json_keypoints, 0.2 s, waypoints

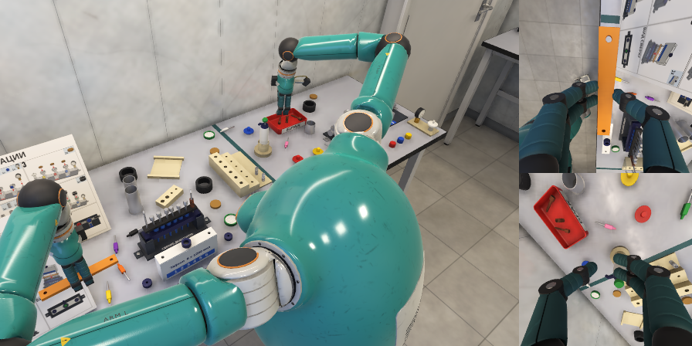R 397 -513 187, 12 -12 -99, -63 76 -16, 23, tips 0 -20 145, 12 19 147, -12 19 146. L 402 323 194, 0 0 -100, 94 -34 0, 17, tips 0 17 145, 12 -16 146, -12 -16 146. Base. Camera -146 509 924, 38 -63 -67, -84 -55 4
{"right": {"points": [383.2, -499.0, 305.2, 410.8, -529.0, 190.4, 384.1, -496.6, 183.4], "thumb": [0.0, -20.5, 145.1], "index": [11.5, 19.1, 146.8], "middle": [-11.5, 19.3, 146.4]}, "left": {"points": [402.3, 322.7, 313.6, 419.1, 317.1, 193.5, 384.7, 329.4, 193.7], "thumb": [0.0, 17.4, 145.0], "index": [11.5, -16.3, 146.2], "middle": [-11.5, -16.2, 146.4]}, "base": [0.0, 0.0, 0.000]}

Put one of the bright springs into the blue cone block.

{"right": {"points": [364.0, -417.9, 297.1, 384.7, -440.5, 179.1, 357.7, -407.7, 175.8], "thumb": [0.0, -20.6, 145.1], "index": [11.5, 18.3, 146.7], "middle": [-11.5, 18.8, 146.3]}, "left": {"points": [401.9, 321.0, 314.3, 412.1, 318.9, 194.2, 391.2, 326.2, 194.4], "thumb": [0.0, 1.6, 138.2], "index": [11.5, -5.0, 142.1], "middle": [-11.5, -3.9, 142.2]}, "base": [0.2, -0.2, 0.001]}
